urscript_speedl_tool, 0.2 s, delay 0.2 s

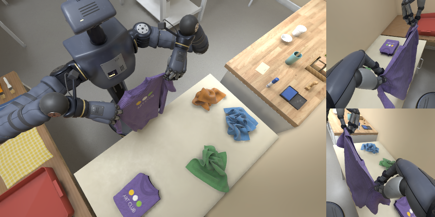R -180 595 241, 14 94 31, 98 -9 -19, 0, tips 16 39 125, 21 51 126, 7 50 127, -12 47 122, -28 49 109. L 25 596 408, -33 94 -7, 2 8 100, 0, tips 14 -40 125, 21 -49 125, 8 -51 127, -12 -47 121, -28 -49 109. Base. Camera 1839, 2 92 38, 100 -2 0

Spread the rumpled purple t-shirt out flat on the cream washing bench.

speedl(in_tool([0.048, -0.074, 0.057, 0.37, 0.28, -0.22]), a=5) # right
rq_move(255) # right
set_thumb([0.000, 0.000, 0.000]) # right
set_index([0.000, 0.000, 0.000]) # right
set_middle([0.000, 0.000, 0.000]) # right
set_ring([0.000, 0.000, 0.000]) # right
set_little([0.000, 0.000, 0.000]) # right
speedl(in_tool([0.047, 0.074, 0.061, -0.41, 0.29, 0.19]), a=5) # left
rq_move(255) # left
set_thumb([0.000, 0.000, 0.000]) # left
set_index([0.000, 0.000, 0.000]) # left
set_middle([0.000, 0.000, 0.000]) # left
set_ring([0.000, 0.000, 0.000]) # left
set_little([0.000, 0.000, 0.000]) # left
set_base([0.000, 0.000, 0.00])
